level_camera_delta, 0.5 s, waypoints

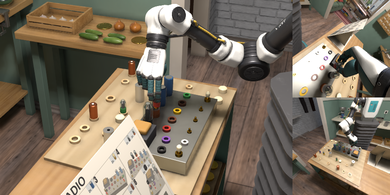R 29 691 1106, -1 100 1, -23 1 -97, 12, tips 16 32 124, 24 61 126, 6 58 125, -10 43 56, -22 42 51. Base. Camera 882, 0 53 85, 100 0 0

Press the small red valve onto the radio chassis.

R534558505499484499488t502515495i498490497m500494497r500500500l501499501 B500500500
